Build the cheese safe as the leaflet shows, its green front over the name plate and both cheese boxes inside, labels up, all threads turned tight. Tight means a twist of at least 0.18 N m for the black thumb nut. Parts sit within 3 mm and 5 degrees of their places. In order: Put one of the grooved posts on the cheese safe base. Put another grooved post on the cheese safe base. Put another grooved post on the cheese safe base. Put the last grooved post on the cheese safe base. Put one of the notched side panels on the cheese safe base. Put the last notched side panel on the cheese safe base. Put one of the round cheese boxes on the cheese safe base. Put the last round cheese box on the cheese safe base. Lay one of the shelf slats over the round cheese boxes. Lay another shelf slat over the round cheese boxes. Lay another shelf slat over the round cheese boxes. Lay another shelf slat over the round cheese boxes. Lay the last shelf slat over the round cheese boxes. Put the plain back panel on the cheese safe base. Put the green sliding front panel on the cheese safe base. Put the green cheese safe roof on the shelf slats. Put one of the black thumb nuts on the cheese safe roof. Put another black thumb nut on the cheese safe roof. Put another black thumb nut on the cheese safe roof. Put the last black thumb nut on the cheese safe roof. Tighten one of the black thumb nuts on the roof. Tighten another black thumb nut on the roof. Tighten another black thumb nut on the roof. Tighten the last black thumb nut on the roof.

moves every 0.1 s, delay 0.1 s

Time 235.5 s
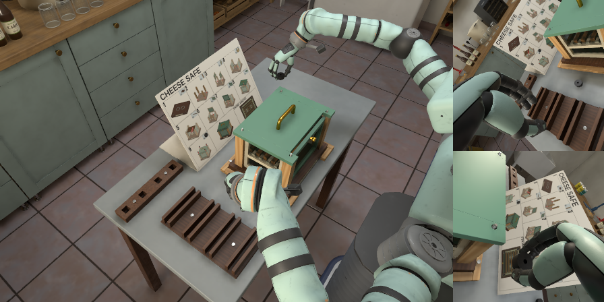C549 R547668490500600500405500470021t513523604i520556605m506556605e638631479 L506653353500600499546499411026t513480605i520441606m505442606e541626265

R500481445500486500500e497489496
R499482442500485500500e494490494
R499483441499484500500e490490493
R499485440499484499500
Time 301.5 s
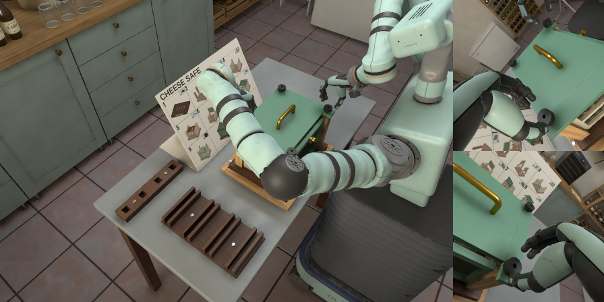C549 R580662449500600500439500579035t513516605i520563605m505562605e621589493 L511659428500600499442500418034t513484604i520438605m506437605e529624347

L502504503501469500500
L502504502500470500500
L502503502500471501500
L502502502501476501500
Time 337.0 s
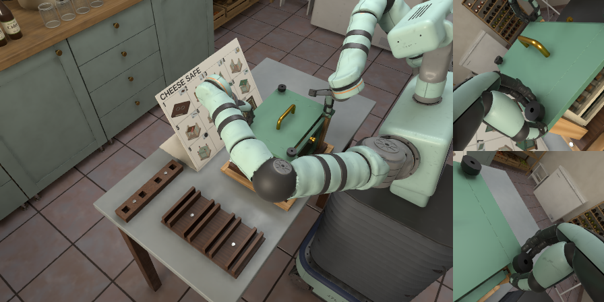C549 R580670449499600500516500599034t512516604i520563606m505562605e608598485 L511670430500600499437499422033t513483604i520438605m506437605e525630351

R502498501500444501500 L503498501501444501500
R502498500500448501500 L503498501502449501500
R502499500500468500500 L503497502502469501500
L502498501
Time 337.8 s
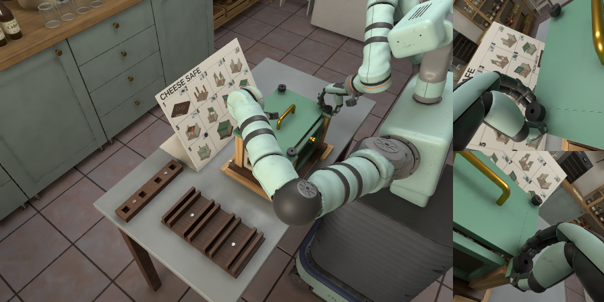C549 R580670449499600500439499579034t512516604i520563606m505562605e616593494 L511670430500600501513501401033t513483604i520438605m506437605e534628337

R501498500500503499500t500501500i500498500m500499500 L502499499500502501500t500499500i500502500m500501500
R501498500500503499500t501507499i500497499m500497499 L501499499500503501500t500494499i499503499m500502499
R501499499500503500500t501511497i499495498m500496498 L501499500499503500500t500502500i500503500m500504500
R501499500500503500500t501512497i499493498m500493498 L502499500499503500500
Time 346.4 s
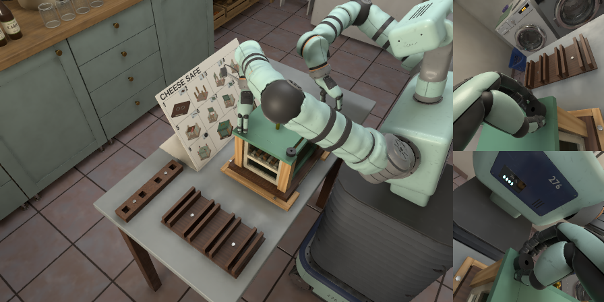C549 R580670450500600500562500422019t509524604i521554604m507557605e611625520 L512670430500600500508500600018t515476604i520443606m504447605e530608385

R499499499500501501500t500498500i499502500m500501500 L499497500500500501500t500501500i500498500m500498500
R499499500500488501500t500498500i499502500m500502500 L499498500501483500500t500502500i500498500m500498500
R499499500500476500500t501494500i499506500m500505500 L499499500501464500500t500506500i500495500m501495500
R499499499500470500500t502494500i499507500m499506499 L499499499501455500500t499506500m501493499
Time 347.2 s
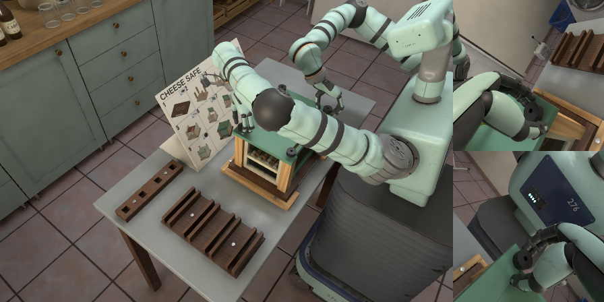C549 R579670449501600499589499454036t512516604i519565605m506564605e605623511 L510670430499600500446499584034t514483604i520437605m506436605e526613385

hold
Lm500501500
R501499500500499500500t501500500
L500499500
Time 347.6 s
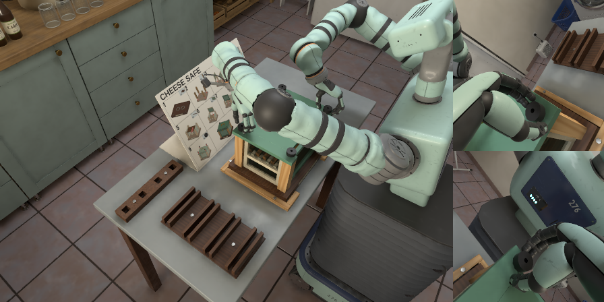C549 R579670450500600499589499454035t512516604i520563605m506563605e605623511 L511670430499600500446499584034t513484604i520437605m505437606e526614385

L501499501
L502499501
hold
hold
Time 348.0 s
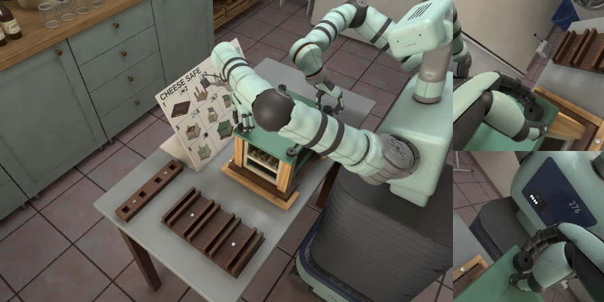C549 R579670449500600499589499455035t513516604i520563605m506563605e605623511 L510670430499600500446499584034t513484604i520437605m505437605e526614385

R503498500501502501500t500502500i500498500m500497500 L503499499t500498500i500502500m500503500
R504498500501503501500t500508500i500493500m500492500 L504499499500501499500t500492500i500508500m500509500
R503498501t500506500m500494500 L504499499500502499500t500496500i500505500m500503499
R502498501500502500500i500498500m499498499 L503499500500503500500t500495499i500502500m500502499
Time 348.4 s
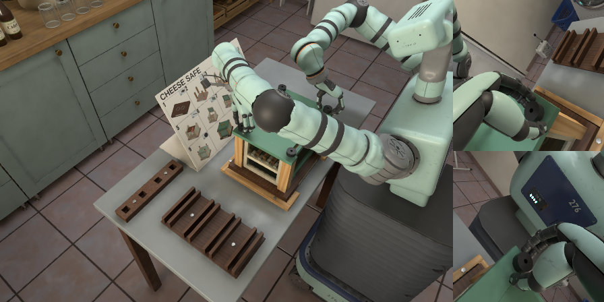C549 R580670449500600500588500453030t513518604i520561605m506560605e605622512 L511670430500600500446500584029t513482604i520439605m505441606e526614385

R501499500500503500500t501508498i500498499m499497498 L502498501500503500500t500492498i499502499m500503498
R501499500500505500500t501511497i500496499m499495498 L501498501500504500500t500491498m500504499
R502499500500513500500 L502498500500512501500t500494499m500503499
R502499500500521500500t500507499 L502498500500521501500t500494499i500503500m500504499
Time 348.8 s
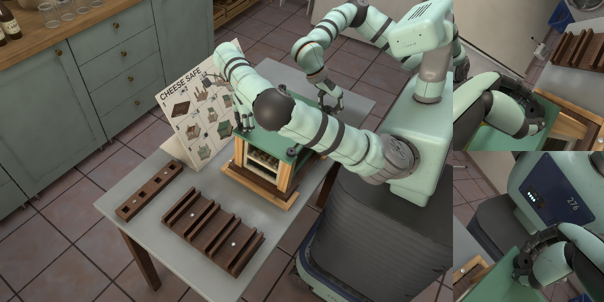C549 R580670450500600500587500450022t513523604i520558605m505558605e606623513 L511670430500600500450500586022t513477604i520442605m505443605e527613386

R502498501500524501500m500494499 L502498500499525500500
R502498500500524501500t502509498i499495499m500493498 L502498499499524500500t498492498i500505499m500505499
R501499499499515500500t503510497 L502499499500515500500t497490497i500506498m500506498
Rt504512497i499495499m500491497 Lt496488496i499507498
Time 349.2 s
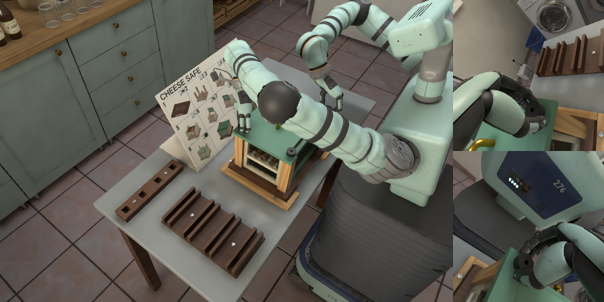C549 R580670450499600501564501423020t511524604i520556605m505558605e610625520 L511670430500600499483501598021t516477604i520442605m505444604e529609387

Ri499496499 Lt498493498i499505499m500503499
Lt498492498
Rt505512497 Lt498490498i500506499m500504499
Lt498489497i500507499m500505499
R500499499500501500500t506520493i498492498m499488495 L500498499500501500500t500481493i499511497m500509497
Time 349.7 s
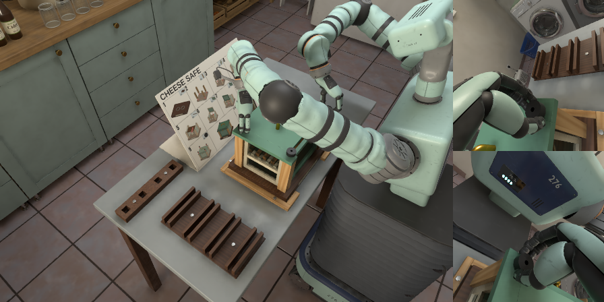C549 R580670450500600500561500421020t511524604i520555605m506558605e611626521 L512670430500600500487500599020t514476604i520442605m505445604e529609386

R499499499500502500500t507525490i498489497m499485494 L500498499500502500500t500475490i498513496m500511495
R499499499500514500500t507527489i498488496m499483493 L500498499500514500500t501474489i498515495m500513494
R499500500501534500500 L500498499501534500500
R500500500500536501500i498488496 L500498499501536501500
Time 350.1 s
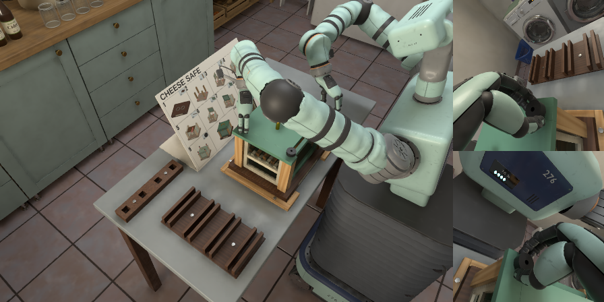C549 R580670450500600500547500412019t511525604i521554605m507558605e612626522 L512670430500600500503500600018t515475604i520443605m505446604e530608386

R499500499499520501500 L499498499500520501500t497474489i499516495m500511495
R498500499t511527489 L498498500
Lt492474489m500509496
Rt513528488m497482493
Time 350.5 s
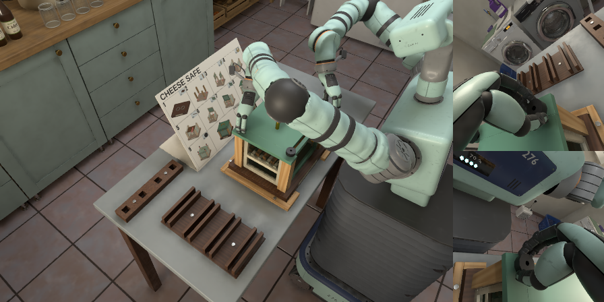C549 R580670450499600500523500403018t508525604i521552604m508558605e618626527 L512670430500600500528500596017t520475604i520442605m505448604e531606384

Rt507515496i498495499m498491497 L498498500500502500500t496487496i499509498m500505498
R497501499501502499500t499500500i500499500m500499500 L496497500500503500500t501500500i499500500m500500499
R496502499501503499500t499499500i500501500m501501500 L496497500500504500500t500501500i500499500m500499500
R497502499500503500500t500498500i500501500m501501500 L496497500501504500500t500501500i501498500m500498500
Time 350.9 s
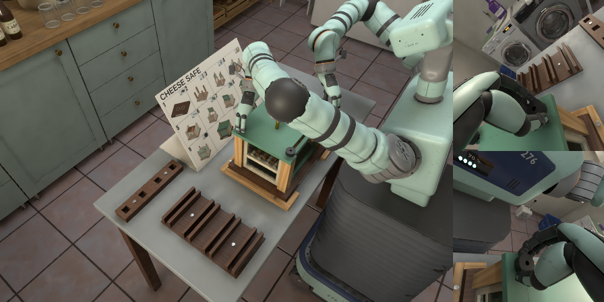C549 R580670450500600500522500402020t507523604i521553605m507559605e618625527 L512670430500600500530500595019t521476604i519441605m504447605e531606384

R497501499500495500500t501498500i499502500m500502500 L497498500501496500500t499501500i501498500m501498500
R498500499500481500500t501498500i499502500m500502500 L498498500500482500500t499502500i500498500m501497500
R499499499500472500500t502493500i499506500m499505500 L498499500500472500500t497506500i500496500m501492500
R500499500500469500500t503494500i499507500m498503500 L499499500500469500500t494507500i500498500m501492500
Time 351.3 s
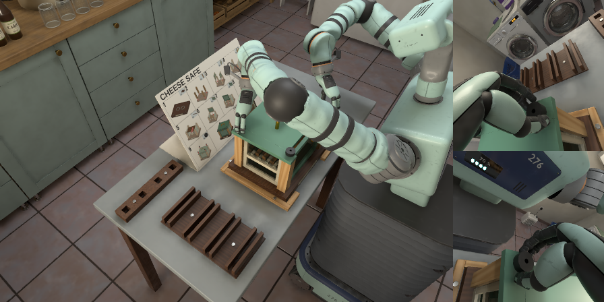C549 R579670450500600500538500407026t508521604i521558605m508561605e616626525 L511670430500600500514500599025t520479604i520439605m505443605e531606385

R501499499500475500500t504496501i499506500m498501500 L501498499500476500500t494505500m501492500
Ri498504500 L503498499500489500500t496502500i500501500m501496500
R503498499501497500500i499500500 L503498500500497501500m500501500
Rt501500500i500498500 Lt499500500e498504503
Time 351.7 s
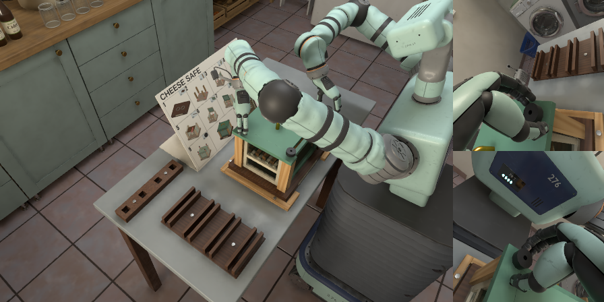C549 R579670449501600500562500421036t511516605i520565605m506563605e610626520 L510670430500600500486500599035t514484604i520437605m506435605e530608387

hold
Rt501500500
hold
R501499500
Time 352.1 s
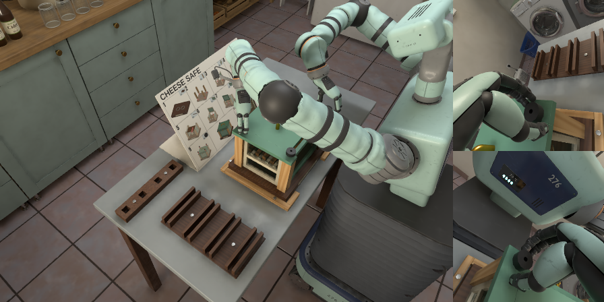C549 R579670450501600500562500422035t512516605i520563605m506563605e610626519 L510670431500600500486500599034t513484604i520438605m505437605e529609387

L502498499
L503497499
hold
hold
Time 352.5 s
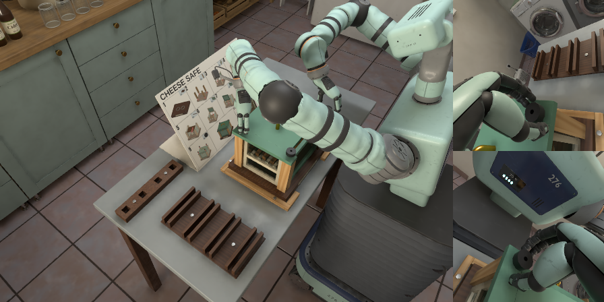C549 R579670450501600501562500422035t513516605i520563605m506563605e610626519 L511669430500600500486500599034t513484604i520438605m505437605e529609386

L501499500
hold
Rt500503500i500498500m500497500 Lt500498500i500503500m500503500
R503498500499501501500t500509500i500492500m500491500 L503499500500501500500t500492500i500509500m500508500
R505497500499502501500t500504500i500496501m500496500 L504500500499502500500t500496500i500501500m500503500
R505498500500503501500t500505499i500498500m500498499 L503500500499502500500t500495499i500503499m500502499
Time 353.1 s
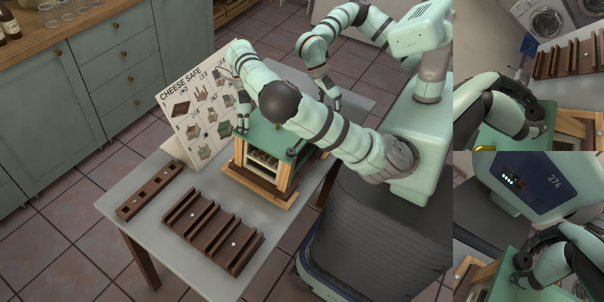C549 R579670450500600500561500421026t513520605i520559605m506558606e610626520 L511670430500600500487500599026t513480604i520442606m505442605e529609386

R502499501500503501500t501508498i499498499m499498498 L502500500500502500500t500492498i500504498m500503498
R501499501500503500500t502517495i499492498m499491497 L502499500500503500500t501485496i499509498m500507498
R501499500500504500500t501515496i499492498 L501498500500505500500
R502498500500512500500 L501498500500512500500
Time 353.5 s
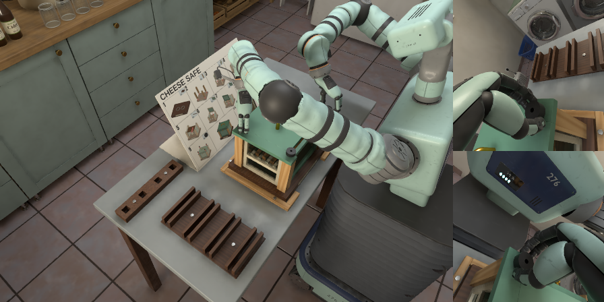C549 R580670450500600500558500418020t513525604i520557605m505558605e611626521 L511670430500600499491501600020t513476603i520443605m506444604e529609386

R502498500500521500500 L502499500500521500500t500493499i499506499m500503500
R501499500500525500500m500491497 L501499500500525500500
R501499500499524500500t504513496i499495499 L501499500500524500500t498492498i500507498m500503499
R500499500499515500500 L500499500500515500500t497490497i500509498
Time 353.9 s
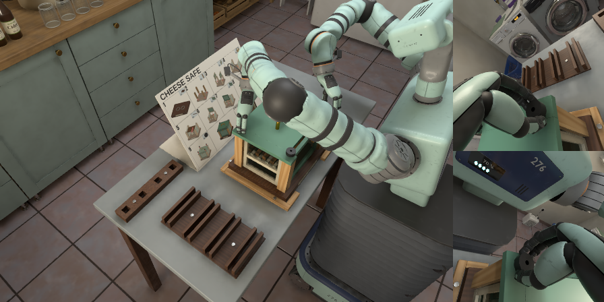C549 R580670450500600500530500405020t508524604i520555605m505558605e616626526 L512670430500600499522501598020t516476604i519442605m505445605e531606385

Rt509514496 Lt496488496m500503498
hold
R500499500500501500500 Lm500502499
R500499499t510514496 Li499510497
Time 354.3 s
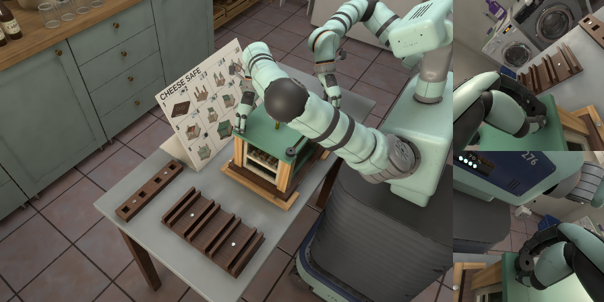C549 R580670450500600499522499403020t508524604i521555605m505558605e618626528 L512670430500600499530501596020t516476604i520442606m505446604e531606384

hold
hold
Rt510514496i498494498 Lt495489496
R502499500501501500500t510522492i498490496m499489495 L500498500501501501500t496481493i498513496m501506498
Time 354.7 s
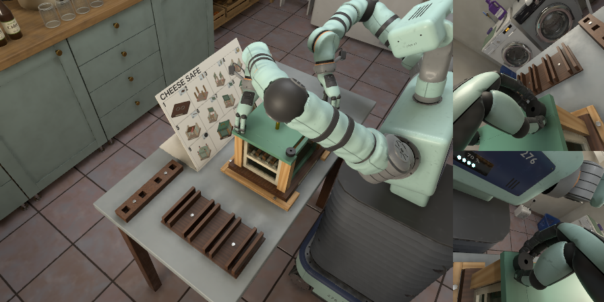C549 R580670450500600499522499402020t510524604i520556605m505556605e618626528 L512670430501600499530501596020t516476604i520442605m504446604e531606384

R502499500501502500500t510527489i498487495m499487494 L499498501502503501500t497476490i498516495m501508496
R501500500501512500500t510528488i498486495m499486494 L499498501501513501500t497475490
R502500501500528500500i498486496 L499498500501528501500m501509496
R502499501500539500500t511528488e526481509 L499498500501539500500
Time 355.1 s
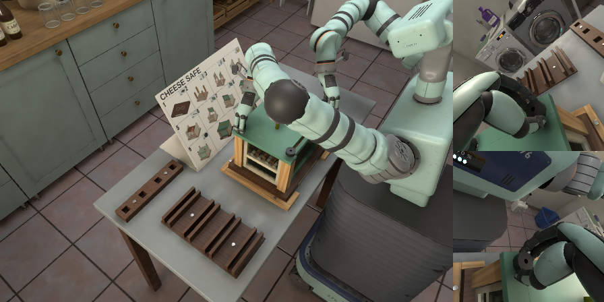C549 R580670450500600501508501400018t509525604i521555604m504555604e619625528 L512670430500600500543500590019t516476603i521443605m504446604e531605383

R502500500500543500500 L499498501500543500500t495476490m501508497
R501500500499534500500t516527488 L498498501500534501500
R501499501499516500500 L498498502501517501500
Rt520528487i497490496m500486494 Lt493474489i497519494m501508497
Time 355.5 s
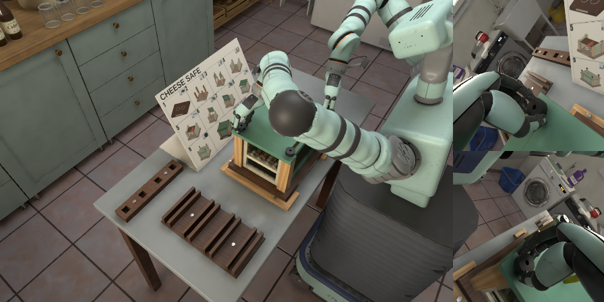C549 R580670449500600500459500409016t503526603i521552604m505556604e629616530 L512670429500600500581500558016t515474603i520442605m504449603e532604373

R501500501
Rt522528487
Rt511515496i498494498m499493497 L499497505t499487496i500510498m500503499
Rt499500500i500499500m499500500 L498497506500503500500t501500500i501500500m500499500
R501500501500502500500t500499500i500501500m500501500 L498497507500504500500t501501500i501499500
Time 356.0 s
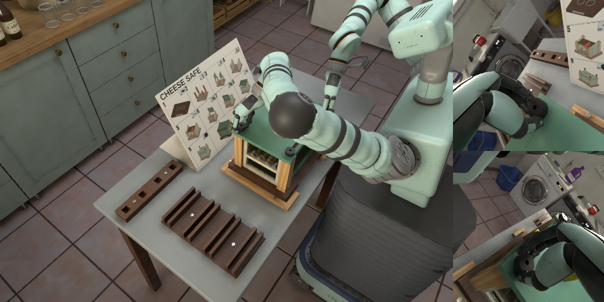C549 R580670449500600500458500409016t503526603i520553604m505556604e630615530 L512670429500600500582500557016t512474603i519442605m504449604e532604372

Rt501499500i500502500m500502500 L499497506501503501500t501502500i500499500m501498500
Rt503498500i500503500m500502500 L499497505501492501500t500502500i500499500m501497500
R501499502t503498500i500503500m500503500 L498497505500474500500t500503500i500498500m501496500
Rt507492501i500507500m500506500 L498498505500461500500t500506500i500495499m501491500
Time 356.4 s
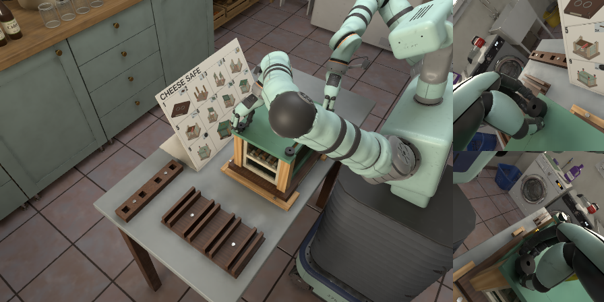C549 R580670449500600500457500410021t501523602i521555604m505558604e630615530 L512670430500600500581500559020t513476603i520439606m503448604e532604373

Rt509492502i500506501m500504501 L499498504501456501500t500506501m501490501
Rt508495502 L499498502500455501500t500505501i500499500m502490501
L500498500500455501500i500502500m502493501e494511519
R502498498i499501500 L501498499500465501500m503496500
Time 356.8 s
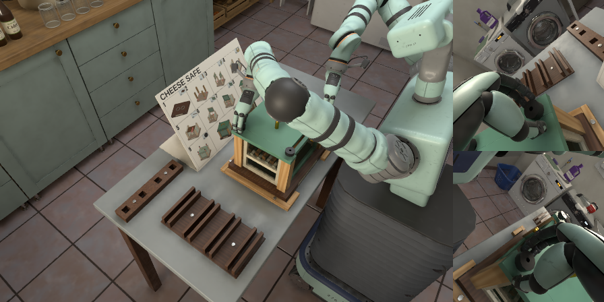C549 R580670450500600500456500410034t510515604i521562605m505563605e630615530 L511670432500600500531500595034t512482604i520435605m504436605e531605385

Rt501501500 L502499498500484500500m501501500
R502499499 L502499499m500503500
Lm499504500
Rt501500500
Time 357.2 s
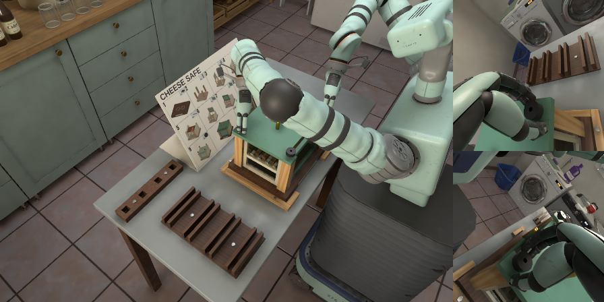C549 R580670450500600500456500410034t512516605i520563605m505563605e630614530 L511670431500600500499500600035t512484604i520437605m506435605e530608387

hold
hold
R500499500
hold
hold
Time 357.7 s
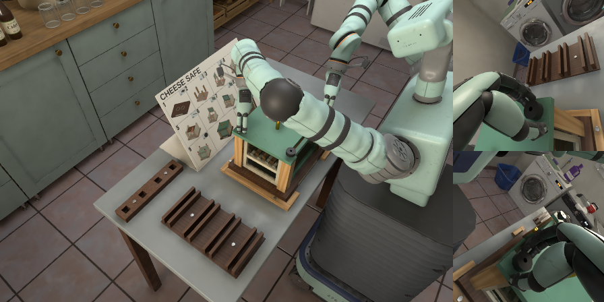C549 R580670450500600500456500410034t513516605i520563605m505563605e630614530 L511670431500600500500500600034t512484604i520437605m505437605e530608387

hold
L501499497t500495500i500505500m500505500
L502499495500501500500t500490500i500511500m500511500
L502499497500502500500t500496500i500501500m500502500
L501499499500503500500i500501500m500501500
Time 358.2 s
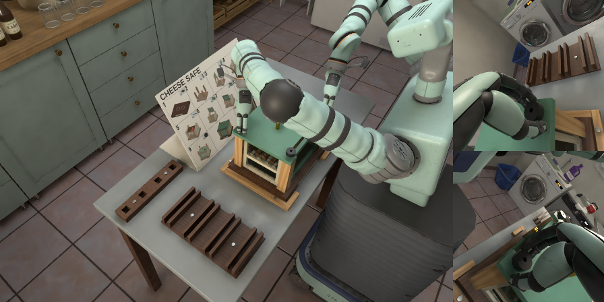C549 R580670450500600500456500410034t513516605i520563605m505563605e630614530 L511670431500600500500500600025t512480604i520442605m505441605e530608386

L501499500500503500500t501496499i500502499m500502499
L501499500500504500500t501490497i499507498m500506498
L501499499500511500500t501489497i499507499m500506498
L501499499500520500500
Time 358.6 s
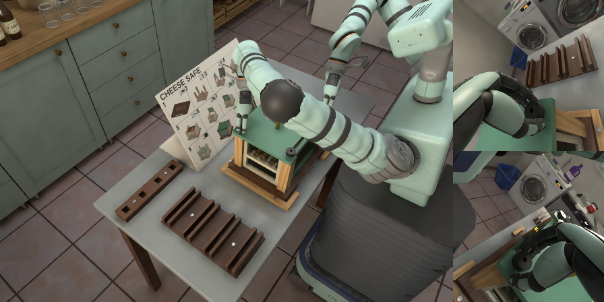C549 R580670450500600500456500410034t513516605i520563605m505563605e630614530 L511670430500600500506500600022t513477604i520443605m505443605e530608386

L501498500500525500500
L501498500500525500500
L500499500500516500500t498489497i499508498m500504499
Lt497488497m500504499
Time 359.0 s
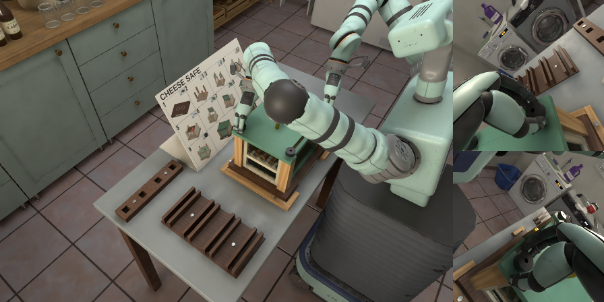C549 R580670450500600500456500410034t513516605i520563605m505563605e630614530 L511670430500600500538500592020t515477604i520443606m505445605e531605382

Lt496487496i500509497
hold
Lt495487496
Lt496484495i499511497m500505498
R501499500 L500498501500501500500t497475490i498515495m500510496
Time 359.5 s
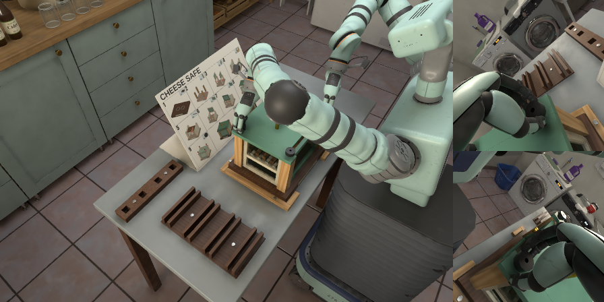C549 R580670450500600500456500410034t513516605i520563605m505563605e630615530 L511670430500600500543500590019t515476604i520443605m505446605e531605382

L501498501501505500500t498474489
L501498501501515501500t498474489i497516495m500511495
L501498500500526501500t497475490
L500498500500530500500
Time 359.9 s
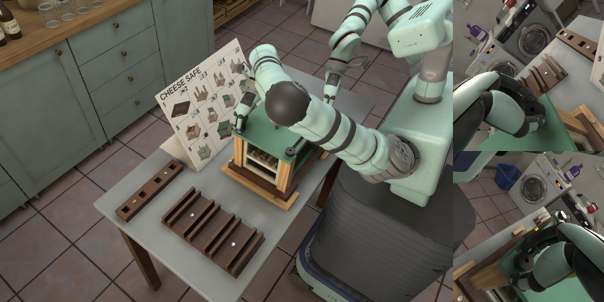C549 R580670450500600500456500410034t513516605i520563605m505563605e630615530 L511670431500600500556500583018t517475604i520443605m504446604e531605380

L500498501500529500500
L500498501500518500500t491476490i499518494
L500498501500507500500t488476490i499519494m502509496
hold
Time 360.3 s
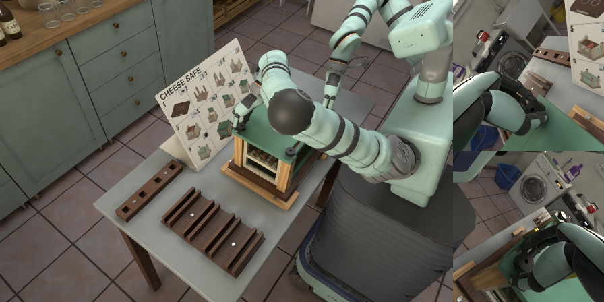C549 R580670450500600500456500410034t513516605i520563605m505563605e630615530 L511670430500600500580500561016t520474604i520444605m503447604e532604374

Lt488476489i498515495
Lt493481493i498511497m500509497
R502498500 Lt496493498i500504499m500503499
R502495500 L501498501t500501500i500499500m499500500
R502488500 L501497501m500499500
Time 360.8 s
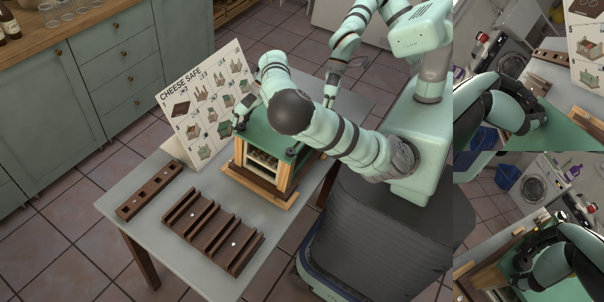C549 R580670450500600500456500410034t513516605i520563605m505563605e630615530 L511670430500600500580500560017t520475604i520444605m503445605e532604374

R501480500500499500500 L501496501t500502500i500498500m500499500
R501474503500496500500 L502489500t500502500i500498500m501498500
R502472507500492500500 L502480500t499507500i500495500m501495499
R503480511500486500500 L504473501501497500500t496507500m501493499
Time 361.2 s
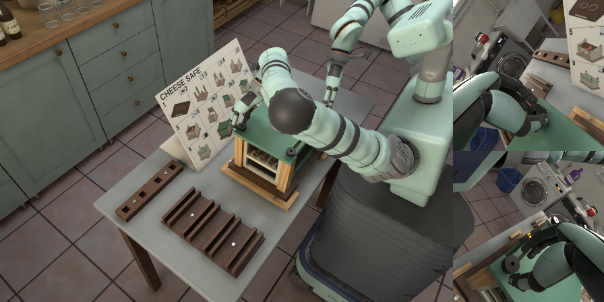C549 R580661451500600500460500408034t513516605i520563605m505563605e632613530 L511667431500600500580500560022t520477604i520441605m504443605e533603373

R502490515500480500500 L507472502500492500500t495506501m501496500
R502497521500475500500 L511480505500487500500t495503501
R502500525500471500500m501500500 L514489508500482500500
R502500526500469500500 L518494509500476500500t498500500m501500500
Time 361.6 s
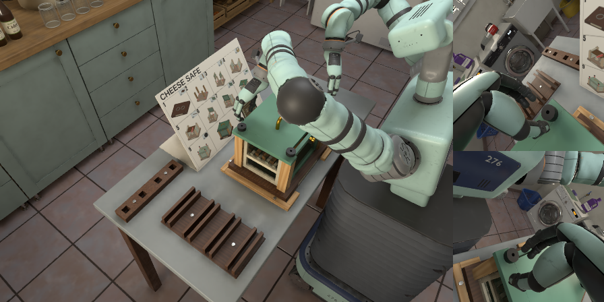C549 R580657459499600500492500400034t513516605i520563605m505563605e632617532 L514658432500600501570500571034t515484605i520438605m505438605e536599375

R502500525501468500500 L521496510500472500500t498500500
R502500525501468499500 L523497511500470500500
R502500526501468499500 L524497510500470500500
R502501526501468500500 L523497510500469499500
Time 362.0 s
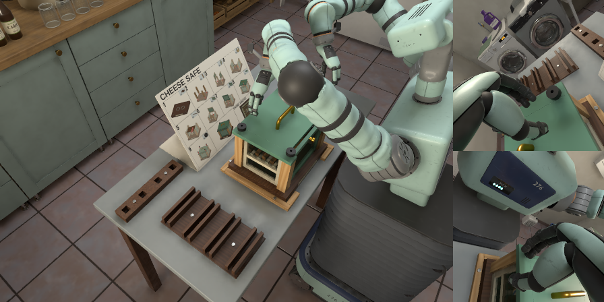C549 R581658471500600499539499408034t513516605i520563605m506563605e628621532 L523656437499600501534500594034t513484605i520438605m506438605e538597386

R502501525501468500500 L523497511500469499500
R501500525502468500500 L523498511500470499500e501505519
R502500526502468500500 L523498510500469500500e500505515
R502500526502468500500 L523497510500469500500e494511511
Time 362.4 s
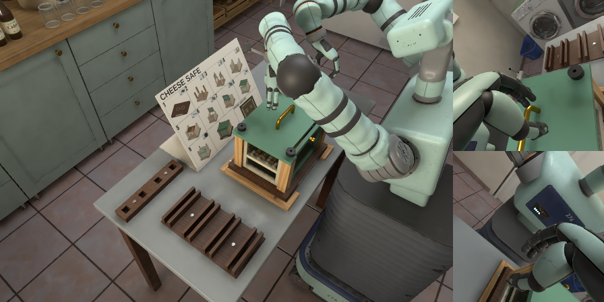C549 R581658482499600499578500437034t513516605i520563605m506563605e625619529 L533656442500600500488500599034t513484605i520438605m506437605e538599395

R502500525502468500500 L523497510500470499500e489516506
R502500525502467500500 L522498510501471499500e486519503
R502500526502467500500 L520498509501472499500
R502500526502468500500 L516498507501477499500
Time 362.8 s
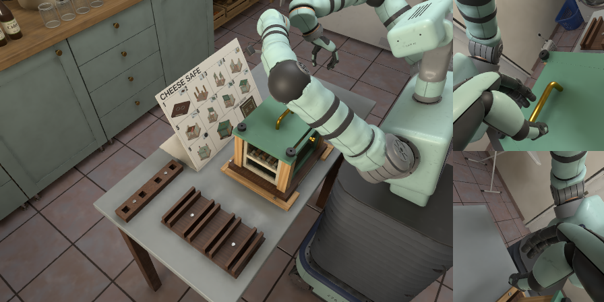C549 R581659494500600499598500482034t513516605i520563605m506563605e624611524 L543655447499600500445500584034t513484605i520438605m506437605e535604397

R502500527501468500500 L512499505501483500500
R502500527501467500500 L507499502500491500500
R503500527502467501500 L503499500500497499500
R503499527502468501500
